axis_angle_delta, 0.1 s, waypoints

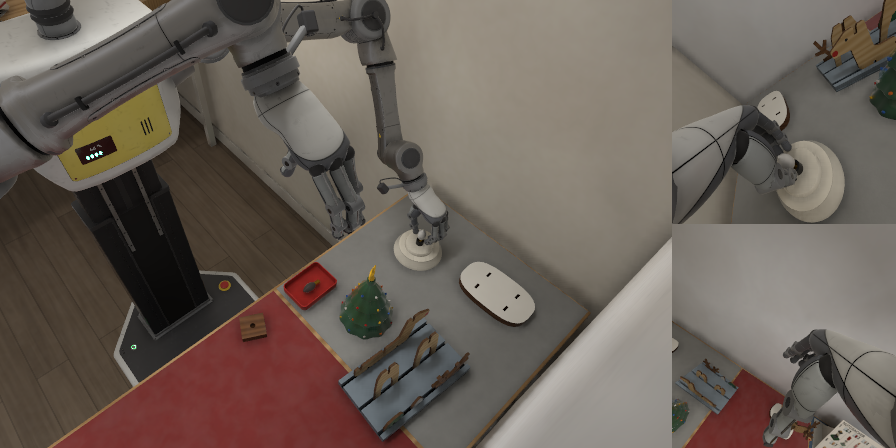R 611 105 650, 0 0 -100, 100 0 0, 104, tips 9 -10 133, 25 112 135, 7 113 135, -11 113 131. L 516 545 81, 0 -1 -100, -99 -12 0, 26, tips 15 -29 134, 24 -72 135, 7 -72 135, -11 -73 132. Base. Camera 928 -168 1111, -45 43 -78, 67 74 2

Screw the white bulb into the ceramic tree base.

right position: 0.0 0.0 0.0; rotation: 0.74 -0.67 0.03 0.1
left position: -0.1 -0.1 0.0; rotation: 0.03 0.01 1.00 27.5; gripper: 2.5; thumb: 0.0 0.0 0.0; index: 0.0 0.1 0.0; middle: -0.1 -0.1 0.0; ring: 0.0 0.0 0.0
base: 0.0 0.0 0.0
